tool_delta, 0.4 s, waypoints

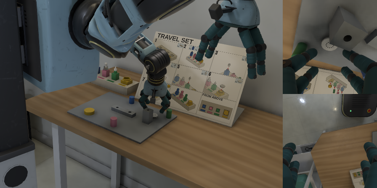R 201 213 673, 0 100 0, -69 0 73, 112, tips 19 -66 131, 19 66 131, -19 66 131, -19 -66 131. L 82 541 1114, 5 92 39, -99 -1 15, 42, tips 18 29 131, 19 -29 131, -19 -29 131, -19 29 131. Base. Camera 1350, 2 41 91, 100 -6 0

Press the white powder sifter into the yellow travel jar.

R500501500 L507500517500500500499i500500500m500500500r500500500 B500500500
